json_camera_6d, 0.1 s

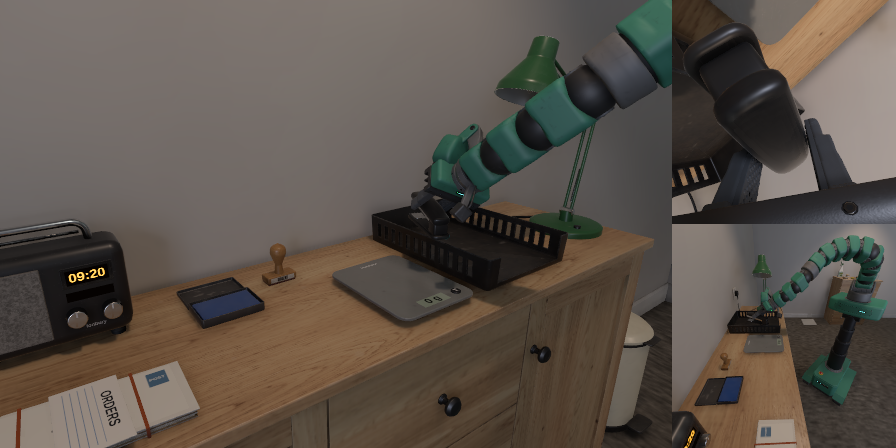R 179 -35 909, -41 37 83, -90 -29 -32, 36. Camera 388, -1 -95 -32
{"arm": {"position": [0.179, -0.035, 0.909], "rotation": [-0.126, 0.880, -0.457, -0.902, -0.293, -0.315], "gripper": 0.036}}

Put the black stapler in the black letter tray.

{"arm": {"position": [0.217, -0.049, 0.946], "rotation": [-0.168, 0.874, -0.456, -0.915, -0.310, -0.259], "gripper": 0.026}}
